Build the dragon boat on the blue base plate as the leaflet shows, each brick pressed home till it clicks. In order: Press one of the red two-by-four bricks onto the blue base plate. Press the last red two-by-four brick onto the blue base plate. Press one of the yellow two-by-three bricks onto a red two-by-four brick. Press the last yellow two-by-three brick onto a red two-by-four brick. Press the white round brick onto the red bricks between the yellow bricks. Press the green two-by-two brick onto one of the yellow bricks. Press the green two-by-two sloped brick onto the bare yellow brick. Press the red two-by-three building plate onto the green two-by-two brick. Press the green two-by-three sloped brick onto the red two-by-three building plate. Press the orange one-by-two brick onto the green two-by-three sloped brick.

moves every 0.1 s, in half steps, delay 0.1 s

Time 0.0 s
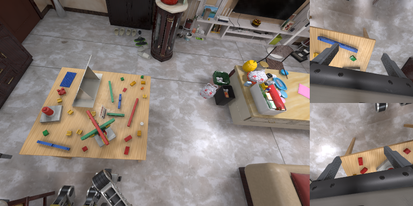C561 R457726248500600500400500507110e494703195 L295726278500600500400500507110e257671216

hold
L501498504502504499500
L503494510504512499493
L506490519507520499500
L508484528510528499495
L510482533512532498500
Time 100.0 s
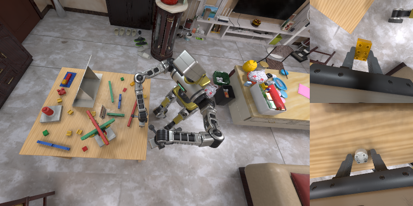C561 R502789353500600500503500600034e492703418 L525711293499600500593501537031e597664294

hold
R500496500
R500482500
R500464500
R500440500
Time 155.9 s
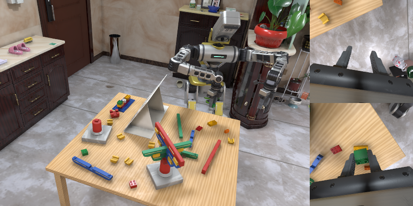C531 R612717611501600499578500563031e544654628 L681697578500600501581499559048e720636640

R403448476502548501500e427472545 L427572480499504502500
R404448475501548503500e436470546 L425574486
R406448476499550502500 L427574494498504499500
R405446477500552500500 L428574500498506499500
R405444477500554500500 L428574507e446532483
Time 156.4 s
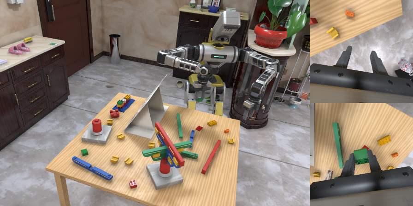C531 R586703605501600499598500522031e525647640 L661716575500600501583499556048e706646631

R406446476500556500500 L428574514499504502500
R406446478500558500500 L431570524499506502500
R403446479499560502500 L433564528
R404446482499562502500 L447550525500504500500
R404446482500566500500 L465534517
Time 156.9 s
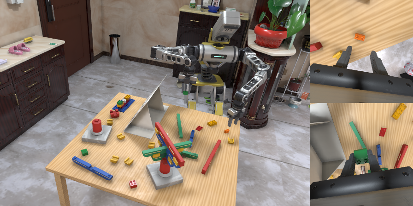C531 R561688599500600498595499469031e514644653 L643734580500600500585500552048e693656628

R406450486500568500500 L483516508
R411454489500568500500
R413460493498568499500e487486527 L500500500
R416464497498568499500e488490526
R420472504500568500500e488496526
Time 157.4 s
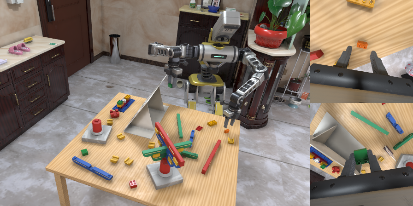C531 R534674596501600498553497415031e509641662 L639738582500600500586500551048e689659628

R422478508500570500500
R426484513500570500500
R427492519500568500500
R431500524500568500500
R432508529500568500500
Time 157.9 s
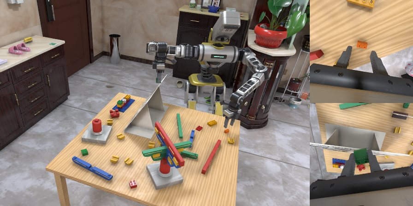C531 R516671600500600497498497400031e506642667 L639738582500600500586500551048e689659628

R434516538500568500500
R436524546499570497500
R437536552499570497500
R438544557501568498500
R438554564503566499500
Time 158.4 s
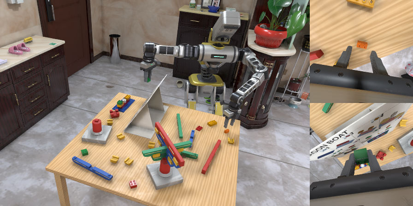C531 R499678611500600497439498421031e501648679 L639738582500600500586500551048e689659628

R442560569503564499500
R445566572500562500500
R450568572500558500500
R451570573501554498500e503532572
R454572573501550498500e506532567
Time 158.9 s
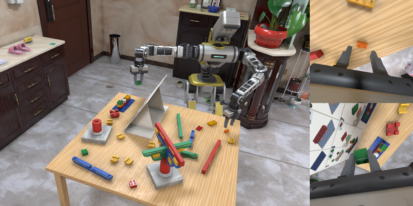C531 R484694630500600498406499467031e499657698 L639738582500600500586500551048e689659628

R457574572500546500500e510532564
R458574573502544501500
R460576572503542499500
R460578572503542499500
R461576570500542500500e517522547
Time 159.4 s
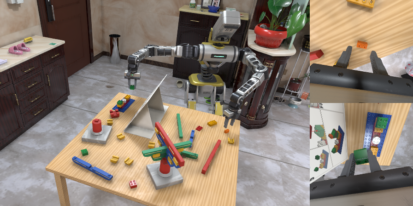C531 R473715649500600500400500508031e502664714 L639738582500600500586500551048e689658628

R465574568500540500500e517524540
R472566556500532500500
R477556542502522501500
R485548526502512501500
R494540513
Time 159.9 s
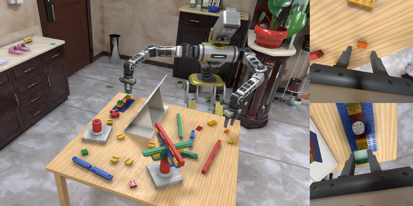C531 R465732664500600500407500537031e505668723 L639738582500600500586500551048e689658628

R498524503
hold
R501500498
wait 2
R500504500
R501508498498500499500
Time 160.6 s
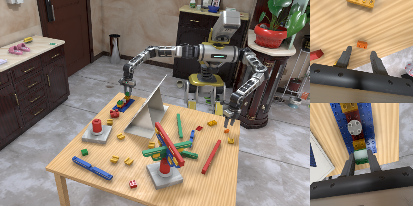C531 R465737665500600500407500537031e505669723 L639738582500600500586500551048e689658628

R499506497e501510498
R499504497
R500502500
R502500501
R501502503
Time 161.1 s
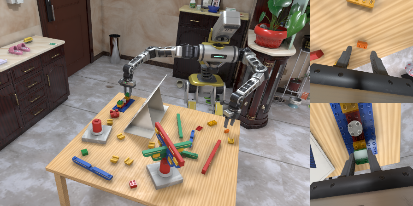C531 R465738665500600500407501537031e505670723 L639738582500600500586500551048e689658628

R498502503
R499502502
R501502498
R499508497
R499512497499500502500
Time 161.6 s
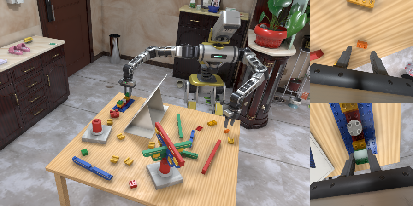C531 R465738665500600500407501537031e505670723 L639738582500600500586500551048e689658628

R498516499
R498520499
R498516499498500499500
R498514499
R500508500
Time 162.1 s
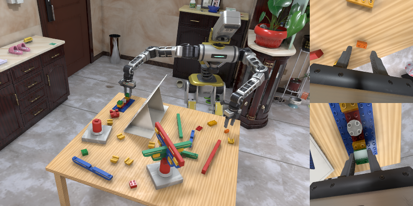C531 R465739665500600499407500537031e505670723 L640738582500600500586500551048e689658628

R500502500501500498500
R500500500
hold
hold
L502514501
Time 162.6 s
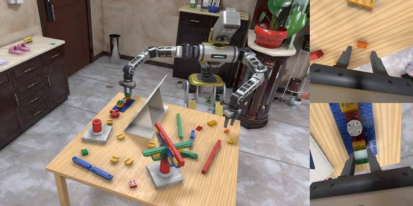C531 R465739665500600500407500537031e505670723 L639738582500600500586500551048e689658628

L501530503
L501544503498502499500
L499546502
L499542502
L500534500e489514502
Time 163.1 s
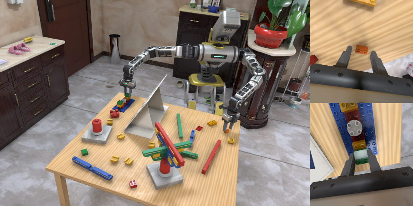C531 R465739665500600500407500537031e505670723 L639747582500600500586500551048e688663628

L500518500
L500506500
hold
R500500500500500500517 L500500500500500500460
L500500500500500500460
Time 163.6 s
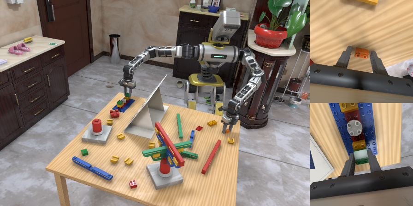C531 R465739665500600500407500537031e505670723 L640750582500600500586500551048e686665628

L500500500500500500460
L500500500500500500490
R500496500 L500496500500500500490
R500478500 L500478500500500500490
R502456497500498500500e501498506 L500456500
R517440475500486500500e498496496 L502438501500510500500
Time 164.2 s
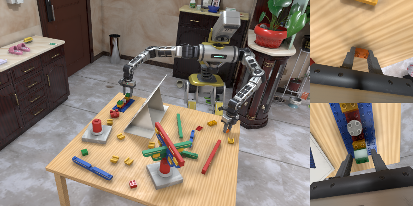C531 R465737665500600500407500537048e505669723 L639748582500600500586500551031e687664628

R530430451500472500500 L503430502502524501500
R540424436500464500500 L514428504502532501500
R543426432500462500500 L527434511500536500500
R545428432500462500500 L530444513500538500500
R544430433500462500500e486486452 L528458512501538498500e533468508
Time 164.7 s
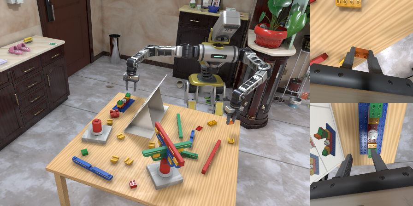C531 R472719652500600499401500514048e503665718 L642731583500600499595501531031e695654628

R543432435500462500500e487486448 L530462513501538498500
R545432436498462499500e488480446 L532460514500538500500
R548434438500462500500e490476443 L535458516500538500500
R548434438500462500500e492474440 L538454516501538498500
R546440442500462500500e496476442 L539454517501538498500
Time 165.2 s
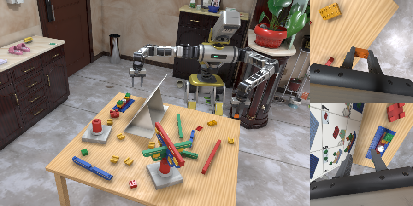C531 R485700635500600499402500479048e499660705 L651719587500600499600500496031e705646631

R547444447498462499500 L539456517502538501500
R549446448498462499500 L539456517502538501500
R550450450500462500500 L539454517501538498500
R551456452500462500500 L539454517501540498500
R552460455500462500500 L538454518500540500500
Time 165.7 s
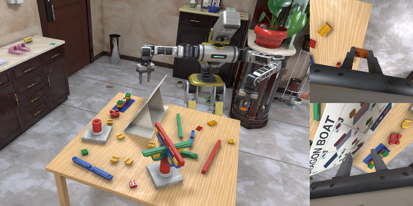C531 R497685621500600499416499446048e499654690 L661707591500600500592500462031e717640636

R554464459500462500500 L539454517500538500500e536478526
R554470462500462500500 L539456517500538500500e533478527
R555478464499462502500 L539456517500538500500
R558484467499462502500 L539454517501538498500
R560490471500462500500 L539454517501538498500
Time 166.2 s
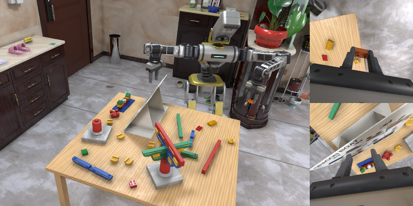C531 R512676610500600499440499420048e502647677 L672695596500600499573500431031e726635643

R559498472500464500500e513482470 L539454517500538500500
R562506476500462500500 L539454517500538500500
R563512477498462499500 L539454517501538498500
R564522480500462500500 L537456517501538498500
R564526483500462500500 L538456516500538500500
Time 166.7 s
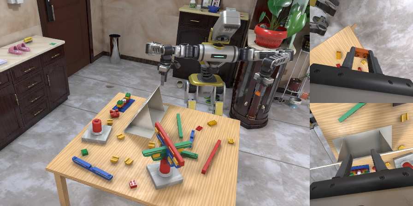C531 R528676603500600499471499404048e505644668 L682683600500600499544499410031e734633651

R568534485500462500500 L539456517500538500500
R568540485500462500500 L538458516501536498500
R569548483500462500500 L528466512501530498500
R570552484500462500500e521502466 L521476509500520500500e507490514
R569558486500462500500e523500465 L511488505500510500500
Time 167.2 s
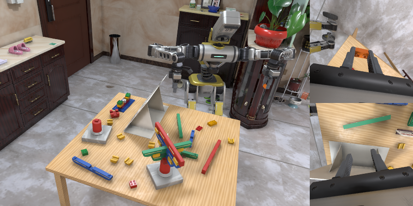C531 R546686598500600499506499400048e510644660 L692671604500600500513500401031e739632657

R569560486500464500500e526506462
R570566484500464500500
R572570483501462498500 L498500499
R570574484501462498500
R572574483498462499500
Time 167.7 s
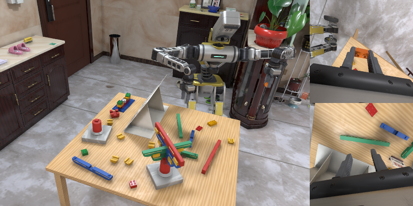C531 R565703594499600500540500408048e517647648 L693670605500600500508500400031e740631658

R571576480498462499500
R571576480500462500500
R569578479500462500500
R565574481500464500500
R553560485498472499500
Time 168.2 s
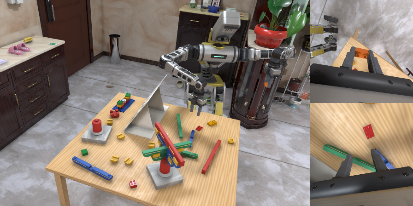C531 R584723589500600500570500428048e531655636 L693670605500600500508500400031e740631658

R537540488498482499500
R519520493500490500500
hold
hold
hold
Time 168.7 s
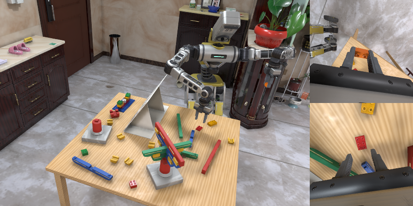C531 R592733586499600500580500440048e539660631 L693670605500600500508500400031e740631658

hold
hold
R498500499
hold
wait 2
R500520500
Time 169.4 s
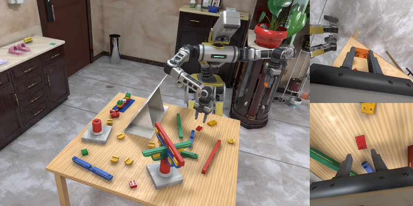C531 R592733586500600500580500440048e539660631 L693670605500600500508500400031e740631658

R500540500
R502560501
R503566499498500499500e515526496
R500560500
R501544498
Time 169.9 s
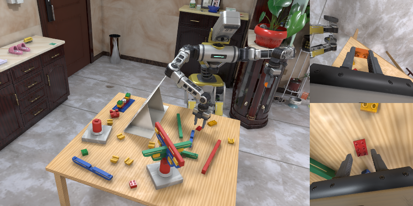C531 R592746586500600500580500440048e541665631 L693670605500600500508500400031e740631658

R500526500
hold
hold
R500500500500500500460
R500500500500500500460
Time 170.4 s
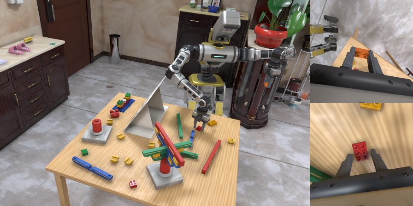C531 R592750586500600500580500440048e542668630 L693670605500600500508500400031e740631658

R500500500500500500460
R500500500500500500490
R500496500500500500490
R500480500500500500490
R500458500500502500500
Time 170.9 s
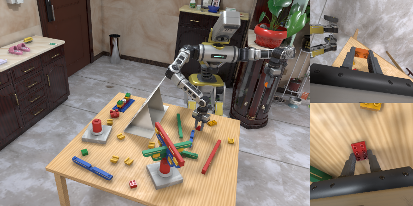C531 R592750586500600500580500440031e542668630 L693670605500600500508500400031e740631658

R500432500500508500500
R502414501501516498500
R501408506501522498500
R502412511502524501500
R503412514502528501500
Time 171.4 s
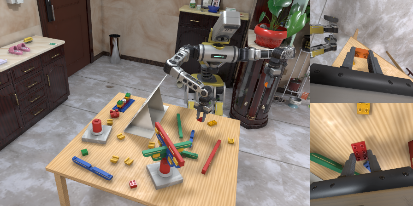C531 R592730587501600499572499430031e538659631 L693670605500600500508500400031e740631658

R506410513500534500500
R506406516500534500500
R505402518502534501500e496450507
R504400519502534501500e497448508
R507400519500534500500e500452507
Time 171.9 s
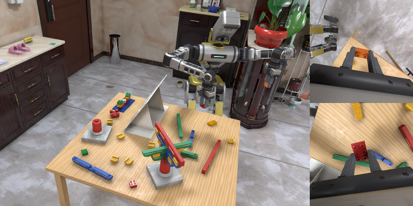C531 R594705591500600499547499412031e535648633 L693670605500600500508500400031e740631658

R507402519501534498500e498454511
R505402518503534499500
R505404518502532501500
R506408516500530500500
R503428514500524500500
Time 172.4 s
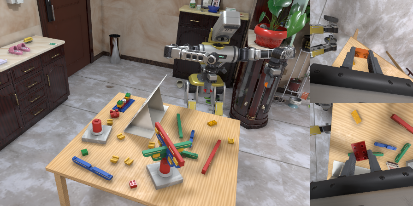C531 R595678596500600500518500402031e535635636 L693670605500600500508500400031e740631658

R503450509500516500500
R502476504502508501500
hold
R500500500500500500500
hold
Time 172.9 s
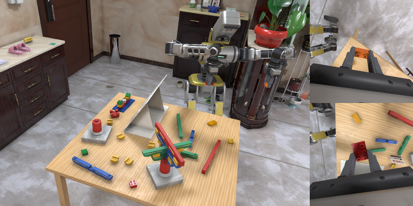C531 R596669598500600500508500400031e537630637 L693670605500600500508500400031e740631658

R497500501
R479498503500508500500
R458496506500516500500
R430494508498526499500
R408492511499532502500
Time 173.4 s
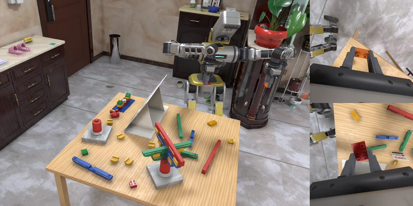C531 R590669599501600500500500400031e533630639 L693670605500600500508500400031e740631658

R397490513499536502500e435508555
R395492514499538502500e440506558
R395496514499538502500
R392498514499536502500
R392500514498536499500
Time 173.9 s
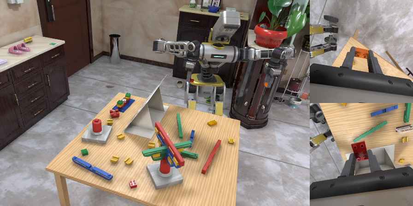C531 R562667603500600498467498406031e517633653 L693670605500600500508500400031e740631658

R392504514497538501500
R394508516497538501500
R392512517497536501500
R394516518497536501500
R396520519498536499500
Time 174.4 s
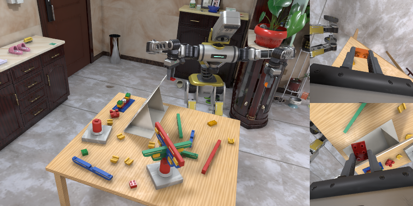C531 R533669607500600495437496422031e506641668 L693670605500600500508500400031e740631658

R396526519498538499500
R397530521500538500500
R400534520500538500500
R403538522498536499500
R406544526498536499500
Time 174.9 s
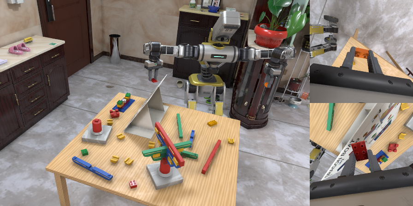C531 R506677612499600495414497449031e501649681 L693670605500600500508500400031e740631658

R407548527498538499500
R410554527500538500500
R415558527500538500500
R419562528501536498500
R422566530501536498500
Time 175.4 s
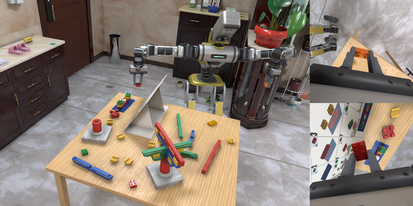C531 R482691620499600495402498481031e499654690 L693670605500600500508500400031e740631658

R427572533501538498500
R429574534501538498500
R433578535503536499500
R439580534503536499500
R445580533503536499500
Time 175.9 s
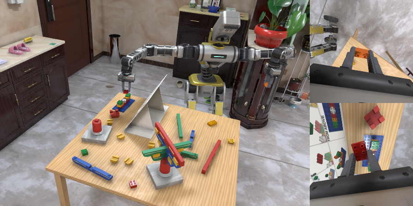C531 R463711629500600497401500515031e499656693 L693670605500600500508500400031e740631658

R451576530503534499500
R463564523503526499500
R474552517502516501500
R486544510502508501500
R494538506
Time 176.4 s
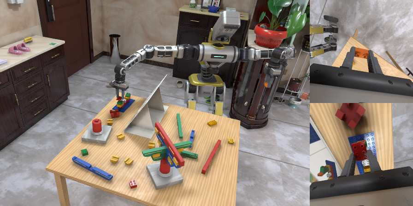C531 R453728635500600500407500538031e499656689 L693670605500600500508500400031e740631658

R496524502
hold
hold
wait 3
R503500499
hold
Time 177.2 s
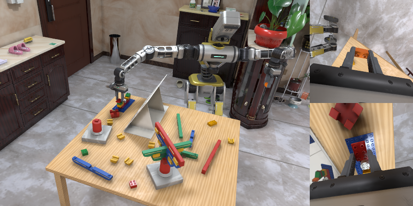C531 R453733636500600500408500538031e500657687 L693670605500600500508500400031e740631658

hold
hold
R500504500
R500508500
R500508500
R500504500497500501500
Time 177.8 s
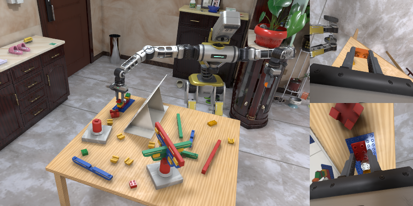C531 R453733636500600500408500538031e500657686 L693670605500600500508500400031e740631658

hold
R502502501500500500500
R501502503
R499502502
hold
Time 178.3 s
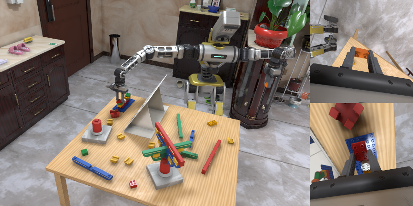C531 R453734636500600499408500538031e499657687 L693670605500600500508500400031e740631658

R498504499
R500510500
R500514500
R499518502503500499500
R501522503
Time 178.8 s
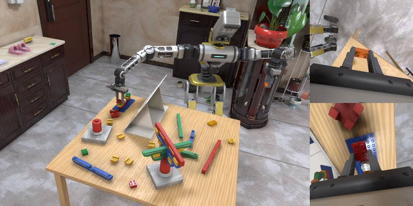C531 R453734636500600499408500538031e500657687 L693670605500600499508499400031e740631658

hold
hold
R499510502500500500500
R500504500
R500502500
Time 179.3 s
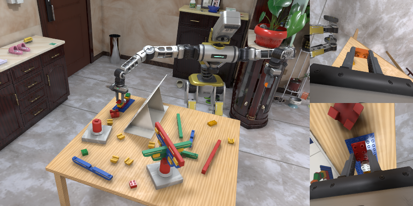C531 R453735636500600500408500538031e500657686 L693670605500600500508500400031e740631658

hold
hold
R500502500500500500517
hold
hold
hold
